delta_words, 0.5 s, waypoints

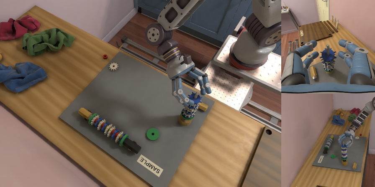R 170 601 309, 50 42 -76, -84 0 -55, 56, tips 18 -37 147, 18 36 147, -18 37 147, -18 -36 147. Base. Camera 853, -3 88 47, 100 4 0

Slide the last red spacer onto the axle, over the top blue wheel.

R left 15 up 4 away 22 open 1t500500500i500501500m500500500r500500500 B500500500
